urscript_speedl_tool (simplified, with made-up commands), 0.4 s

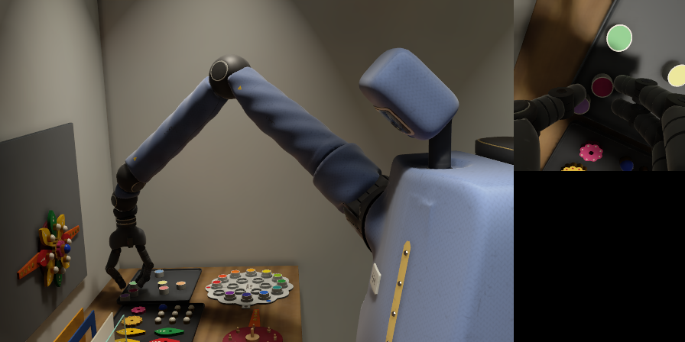R -416 652 1715, 0 100 1, 92 0 39, 30, tips 0 -27 177, 15 26 178, -15 26 178. Base. Camera 707, -1 18 98, 100 4 0

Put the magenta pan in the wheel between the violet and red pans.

speedl(in_tool([0.001, 0.005, 0.043, 0.00, 0.00, 0.00]), a=5)
rq_move(204)
set_thumb([0.000, 0.000, 0.000])
set_index([0.000, 0.000, 0.000])
set_middle([0.000, 0.000, 0.000])
set_base([0.000, 0.000, 0.000])
